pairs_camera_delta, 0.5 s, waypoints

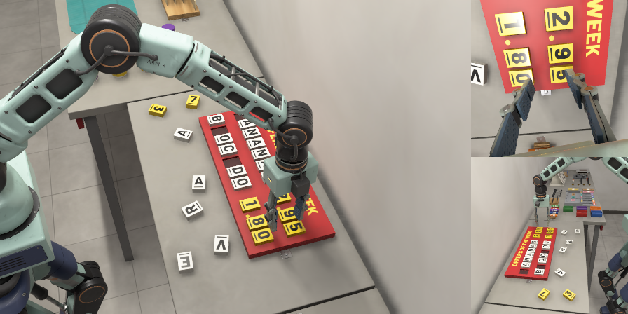R 112 133 1147, 1 69 73, 89 -33 30, 56. Base. Camera 1007, 0 -68 -73

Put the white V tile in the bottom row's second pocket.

position x=-83 y=+12 z=-13 rotation rx=-0.3 ry=-24.3 rz=-25.2 | base forward=+0 left=+0 turn_left=+0.0
